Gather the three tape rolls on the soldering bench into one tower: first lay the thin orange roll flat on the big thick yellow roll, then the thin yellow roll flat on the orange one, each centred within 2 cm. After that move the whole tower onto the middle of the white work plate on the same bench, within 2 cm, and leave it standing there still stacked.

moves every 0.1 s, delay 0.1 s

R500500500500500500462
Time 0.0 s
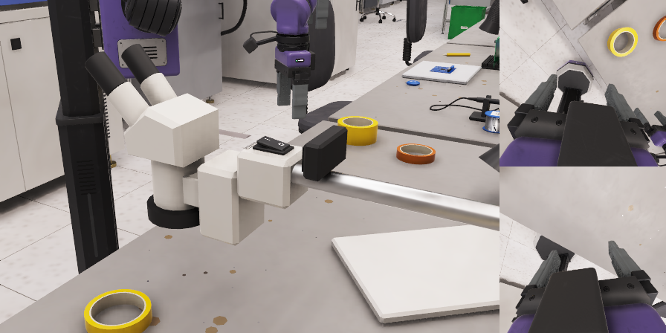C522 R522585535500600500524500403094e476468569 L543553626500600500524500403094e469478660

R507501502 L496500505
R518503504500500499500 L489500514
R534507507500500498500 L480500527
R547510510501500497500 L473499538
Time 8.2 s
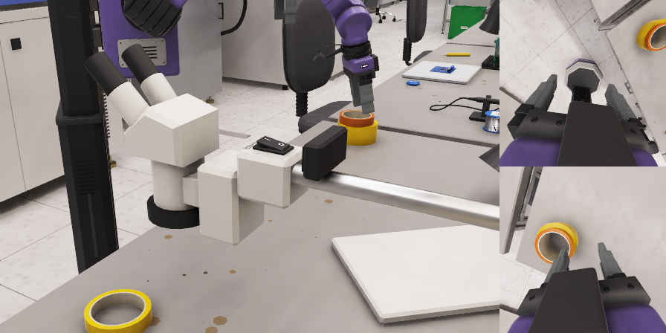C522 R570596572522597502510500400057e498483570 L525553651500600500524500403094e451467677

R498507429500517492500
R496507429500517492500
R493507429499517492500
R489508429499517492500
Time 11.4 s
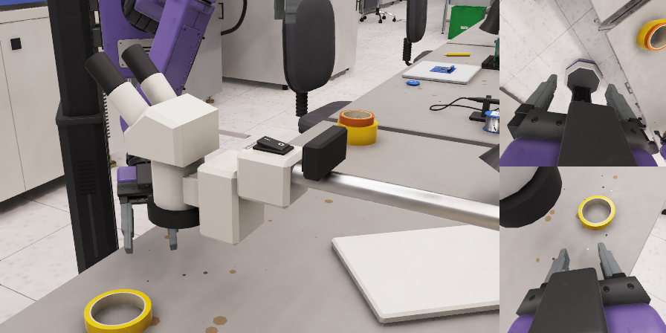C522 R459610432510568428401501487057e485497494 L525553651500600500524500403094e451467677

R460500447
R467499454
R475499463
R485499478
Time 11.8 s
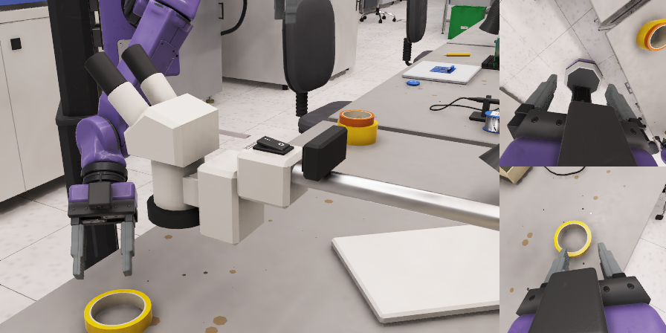C522 R446610415509568428401500488057e481504487 L525553650500600500524500403094e451467677

hold
hold
hold
R501505493
R501510486
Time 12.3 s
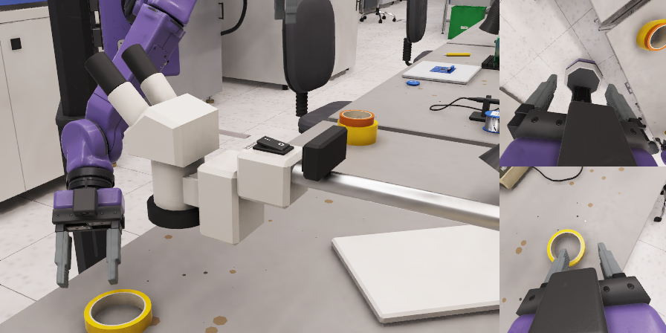C522 R443610411509568428401500488057e479507485 L525553651500600500524500403094e451467677

R502516479
R502519479
R502517481
R502514486
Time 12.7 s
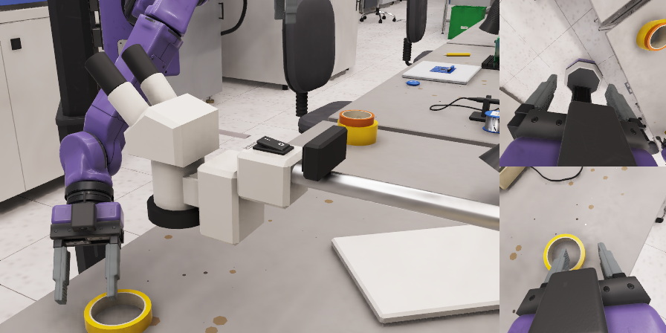C522 R444615406509568428401500488057e477512482 L525553651500600500524500403094e451467677

R501507492
hold
R500500499
R500500500500500500460
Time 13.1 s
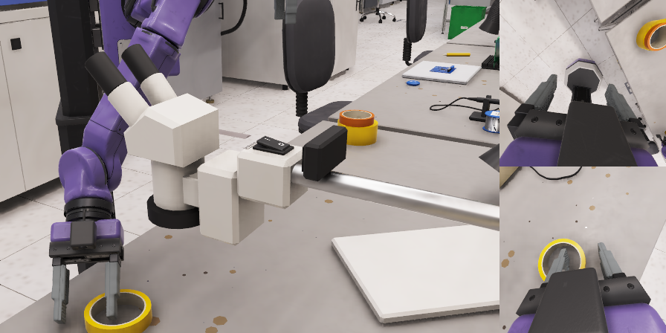C522 R444618402509568428401500488057e475515480 L525553651500600500524500403094e451467677

R500500500500500500460
R500500500500500500460
R499500500500500500483
hold
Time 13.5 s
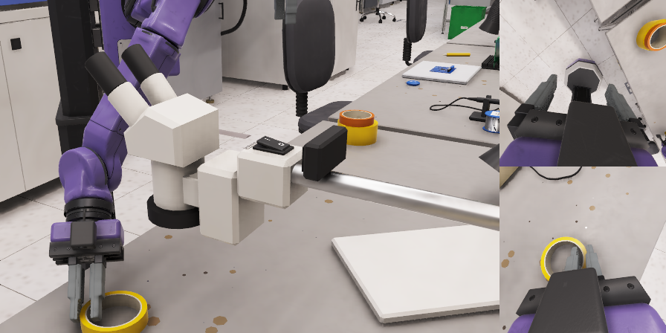C522 R444618402509568428401500488013e475515480 L525553651500600500524500403094e451467677

hold
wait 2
R499492510
R500484521
R509480537
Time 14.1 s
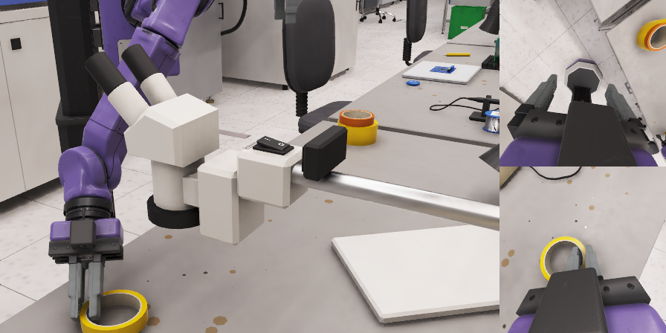C522 R444617403509568428401500488013e475515481 L525553650500600500524500403094e451467677

R519484549
R529491558
R535496560
R541499559500497499500
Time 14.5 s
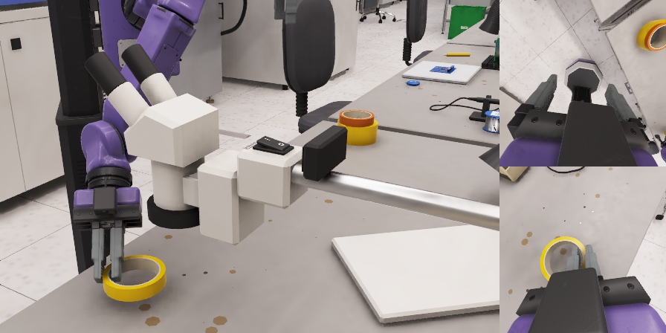C522 R450612419508568427401500488013e481506486 L525553651500600500524500403094e451467677

R546499556500495500500
R552498552500492500500
R556497547500490500500
R561497541500488500500e514483524
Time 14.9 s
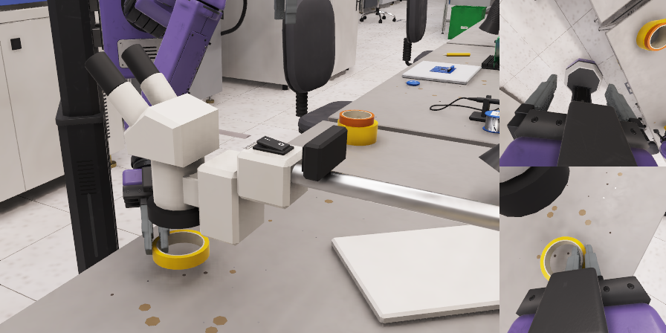C522 R466612437512568428402499483013e488499494 L525553651500600500524500403094e451467677

R564497537500488500500
R567496532500488500500
R568495530501488499500
R568495529501488499500
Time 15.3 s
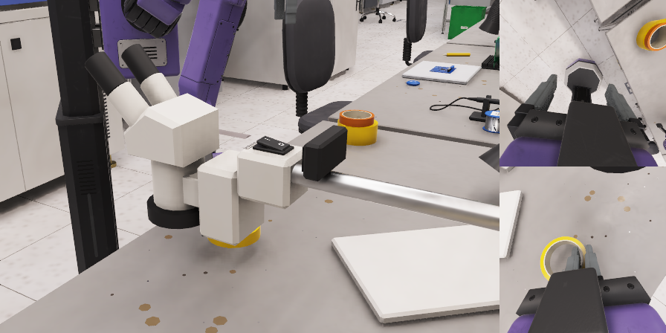C522 R487611449522568430405499470013e494494503 L525553651500600500524500403094e451467677

R568495529501488499500
R567494530500488500500
R566494532500488500500e512492527
R564493536500488500500
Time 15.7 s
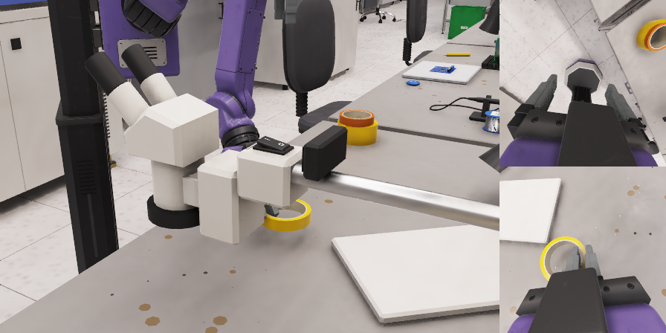C522 R510609459531568434410500457013e498490512 L525553651500600500524500403094e451467677

R561493540500488500500
R558492544500488500500
R555491548500488500500
R552490552500488500500
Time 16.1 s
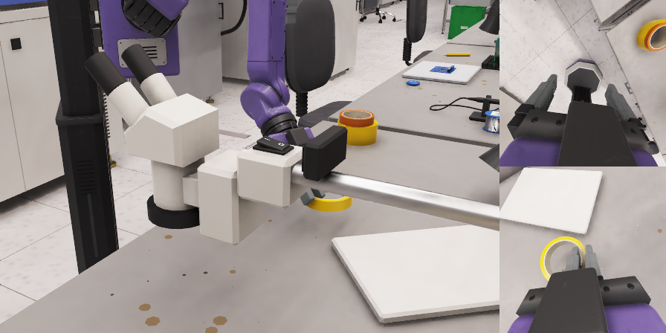C522 R531607472540568439417499445013e503488523 L525553651500600500524500403094e451467677

R549490554500488499500
R545489557501488499500
R542489559501488500500
R538489562501488500500
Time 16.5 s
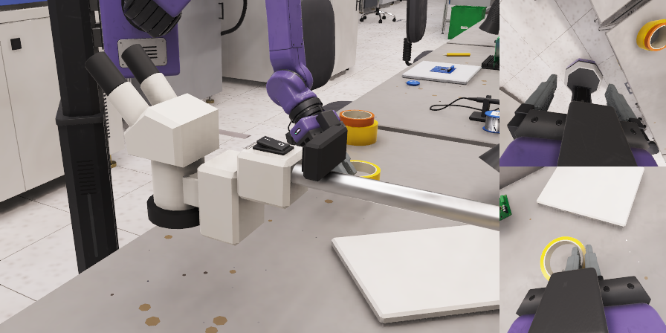C522 R547603490548568445425500434013e505486537 L525553651500600500524500403094e451467677

R536489564500488500500
R532490566500488500500
R529490567500488500500
R525491568500488500500
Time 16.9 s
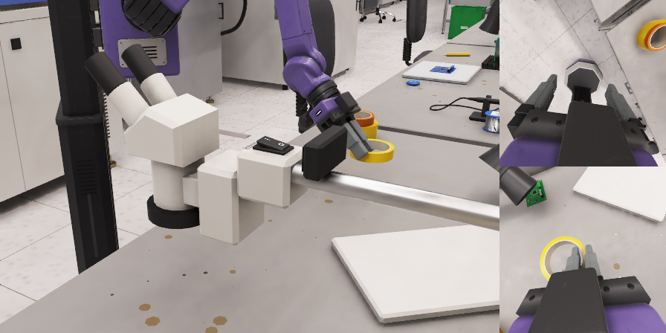C522 R560600512555568452435500424013e504484551 L525553651500600500524500403094e451467677

R522492569500488500500
R518493570500488500500
R515494571501488500500e486499530
R509495572501488500500e488497520
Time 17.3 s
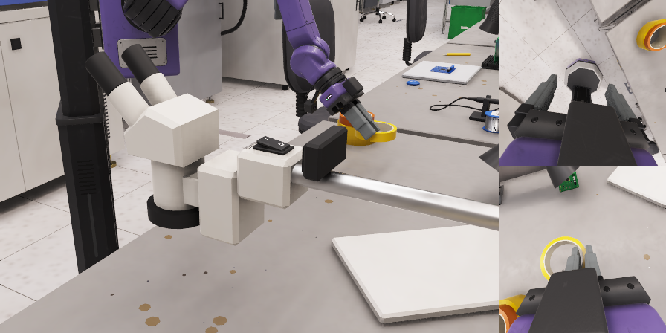C522 R567597535561568460446499416013e500484566 L525553651500600500524500403094e451467677

R505495573501488500500e492496507
R501496573500489500500e496496500
R499497573500489500500e497499502
R498497570500489500500e500501501
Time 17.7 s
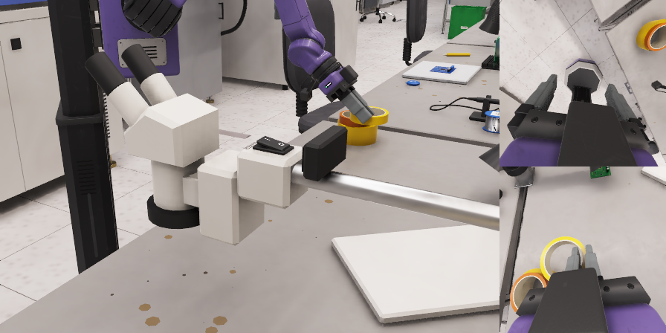C522 R569596559566568469457500410013e497482572 L525553651500600500524500403094e451467677

R497499566500489500500e500503506
R497504555501492500500e507508502
R498511543501495500500e511513504
R499516526e512515504
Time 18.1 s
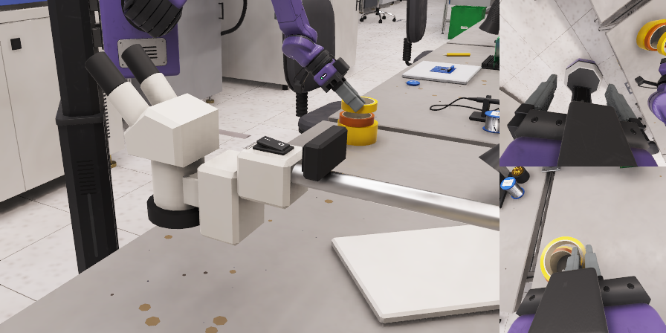C522 R568597582569569476468500405013e498485573 L525553651500600500524500403094e451467677

R500517513e510514506
R500512504500499499500e506510504
Re503505502
R499501500
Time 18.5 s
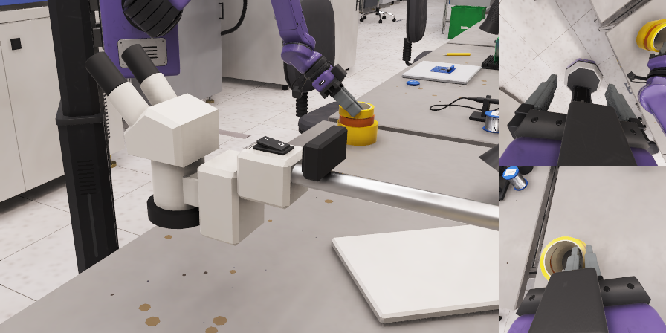C522 R568601586570568477469500405013e501488575 L525553651500600500524500403094e451467677

hold
hold
R500500500500500500540
R500500500500500500540
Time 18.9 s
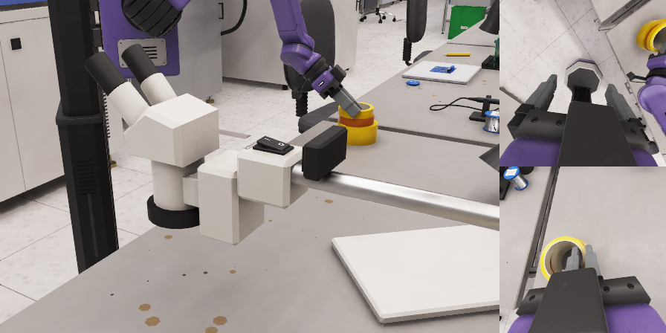C522 R568601586570568477469500405013e501488575 L525553651500600500524500403094e451467677

R500500500500500500535
hold
R500502499501500502500
R500508499503500508500
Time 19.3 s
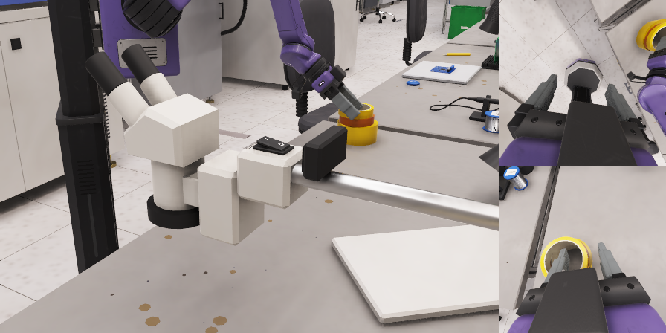C522 R568601586570568477469500405056e501488575 L525553651500600500524500403094e451467677

R501516498505500515500
R501521498507500521500
R501523498507500523500
R500523499508500524500
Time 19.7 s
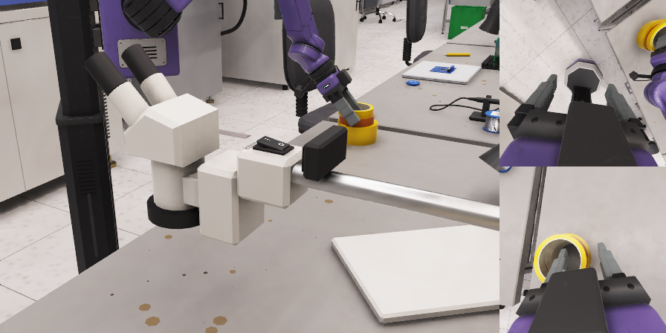C522 R568606585557580481469500405056e505489569 L525553651500600500524500403094e451467677

R500522499508500523500
R499522498508500524500
R499520497507500522500
R499515498505499516500
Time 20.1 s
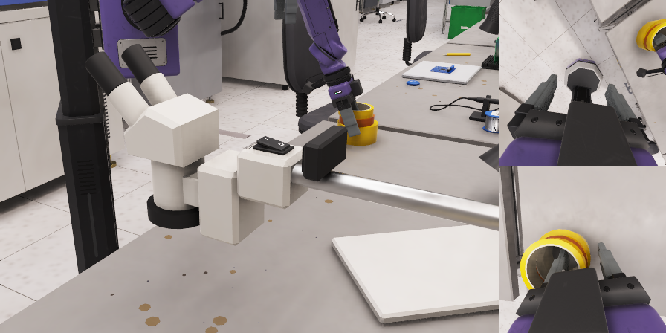C522 R568614585533594489469500405056e512496555 L525553651500600500524500403094e451467677

hold
R500502500501499503500
R499499501500500501460
R500499500500500500460
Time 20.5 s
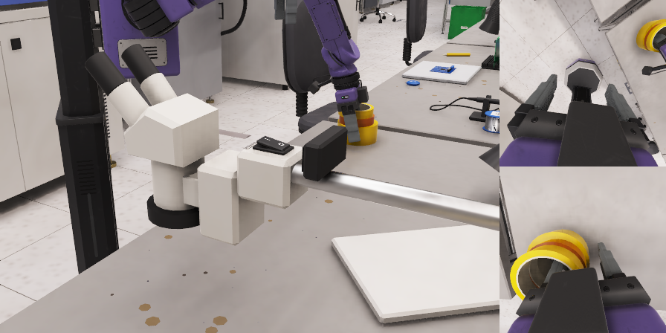C522 R568617584523597493469500405056e516502547 L525553651500600500524500403094e451467677

R500500500500500500460
R500500500500500500477
hold
hold
R500501500501500499500
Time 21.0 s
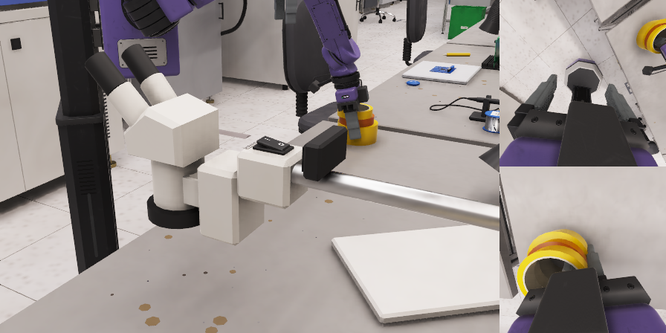C522 R568617584523597493469500405019e516502547 L525553651500600500524500403094e451467677

R501501500507500497500
R501499501513500495500
R501493501514500496500
R500487501
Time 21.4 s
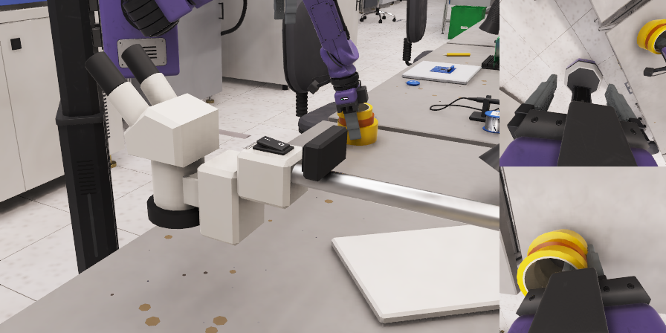C522 R568617584526596501469509405019e516501544 L525553651500600500524500403094e451467677

R501487501
hold
R499495501
hold
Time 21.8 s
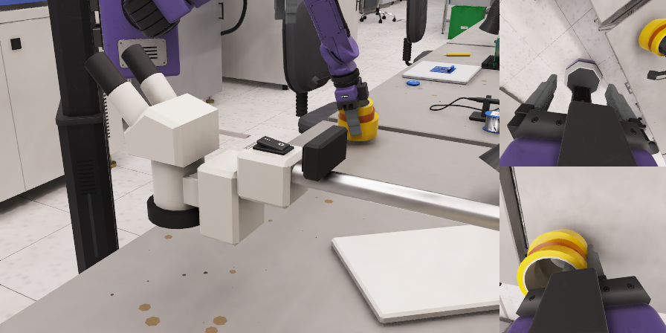C522 R568614585527596506469514406019e515500539 L525553651500600500524500403094e451467677

hold
R500491491500501499500
R500484480500502499500
R500483461500505500500e488485475
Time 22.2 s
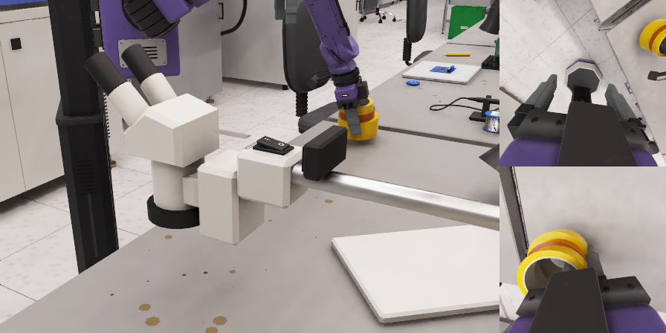C522 R568612583527596505469514406019e514499539 L525553651500600500524500403094e451467677

R500489446500508500500e487488469
R500496434499511501500
R500498430499512501500
R500499429499512501500
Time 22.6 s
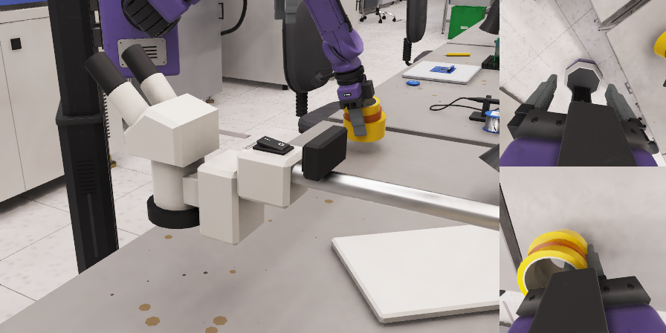C522 R568609566527596503461514409019e510495529 L525553651500600500524500403094e451467677

R499499429499511500500e483499464
R499499429499511500500e483500467
R499499429498511500500
R499499429499512501500
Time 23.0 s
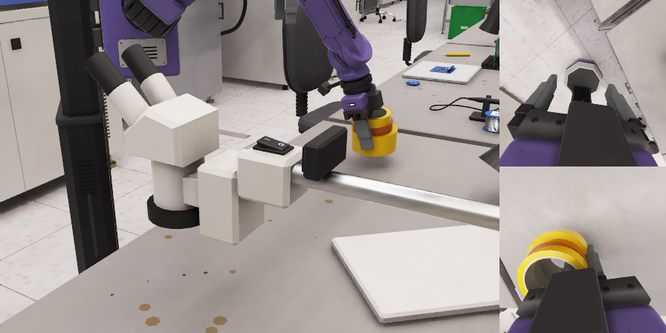C522 R568609542527596498449513415019e504494516 L525553651500600500524500403094e451467677

R500499428499512501500
R500499428499512500500
R500499428499511500500e482508473
R500499429499511500500e483509476
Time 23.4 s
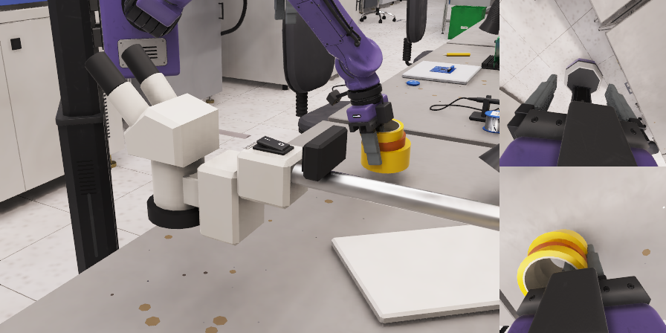C522 R568609518525597494438511423019e497496504 L525553650500600500524500403094e451467677

R500498429499511501500
R499498429499511501500
R499499429499512500500
R499499429498512500500
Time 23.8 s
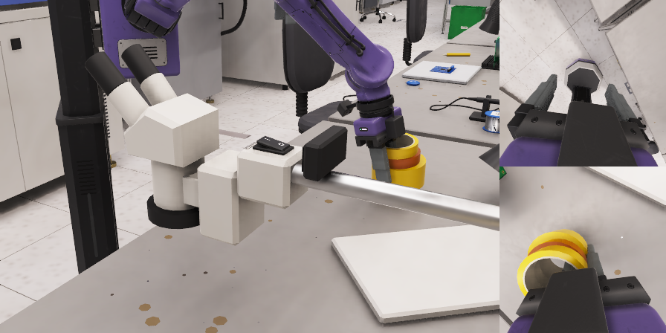C522 R567609491523597490427510432019e490502494 L525553651500600500524500403094e451467677

R500499430498512500500
R500498430499511501500e495520487
R500498429499511501500
R500498429499511500500
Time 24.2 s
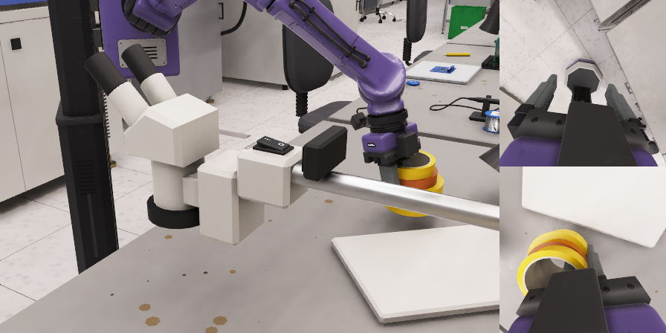C522 R567609470520597486419508441019e488507490 L525553651500600500524500403094e451467677

R500499430499511500500
R500499433499511500500
R499499436499510501500
R499500445498509502500
